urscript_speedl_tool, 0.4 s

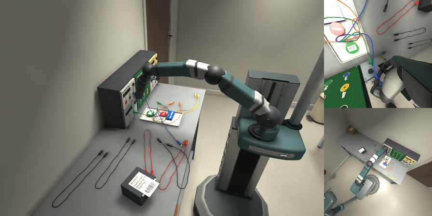R -165 676 1101, -39 57 73, -22 71 -67, 2, tips 18 34 106, 19 58 108, 7 45 62. Base. Camera 857, 0 58 81, 100 0 0

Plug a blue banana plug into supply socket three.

speedl(in_tool([-0.013, 0.000, 0.010, 0.00, -0.01, 0.01]), a=5)
rq_move(255)
set_thumb([0.001, 0.016, -0.010])
set_index([0.003, -0.013, -0.009])
set_middle([0.000, 0.000, 0.000])
set_base([0.000, 0.000, 0.000])
